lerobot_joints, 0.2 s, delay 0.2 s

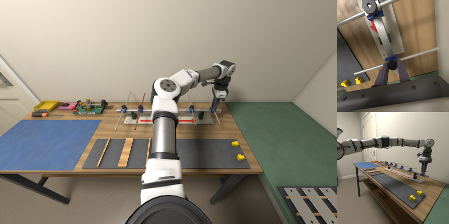R joints -7 106 101 65 71 87 -140, 817 -272 912, 0 -1 -100, 100 -10 0, 25. Torso joints 569. Base. Head 0 42. Camera 254 0 1367, 74 0 -67, 0 -100 0
{"j1.pos": -7.4, "j2.pos": 105.8, "j3.pos": 100.5, "j4.pos": 65.5, "j5.pos": 70.9, "j6.pos": 87.0, "j7.pos": -140.5, "grip.pos": 22, "t1.pos": 569.0, "forward.pos": 0.0, "left.pos": 0.0, "turn_left.pos": 0.0, "pan.pos": 0.1, "tilt.pos": 41.9}

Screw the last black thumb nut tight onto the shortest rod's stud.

{"j1.pos": -7.9, "j2.pos": 103.9, "j3.pos": 97.2, "j4.pos": 65.5, "j5.pos": 73.7, "j6.pos": 88.8, "j7.pos": -97.4, "grip.pos": 14, "t1.pos": 569.1, "forward.pos": 0.0, "left.pos": 0.0, "turn_left.pos": 0.0, "pan.pos": 0.1, "tilt.pos": 41.9}
